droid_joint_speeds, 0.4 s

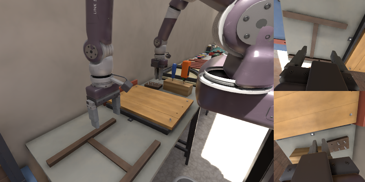R joints 6 37 29 89 1 25 -95, 456 -229 119, -1 1 -100, 100 -4 -1, 18. L joints 17 47 -6 129 2 9 -19, 376 285 134, 1 0 -100, -1 -100 0, 84. Torso joints 792. Base. Camera 59 528 406, 55 -72 -41, -80 -60 -1

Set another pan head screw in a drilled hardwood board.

[0.41, 0.53, -0.26, -0.64, 0.01, 0.36, -0.35, 0.81, 0.00, 0.00, 0.00, 0.00, 0.00, 0.00, 0.00, 0.11, 0.000, 0.000, 0.000, 0.000]
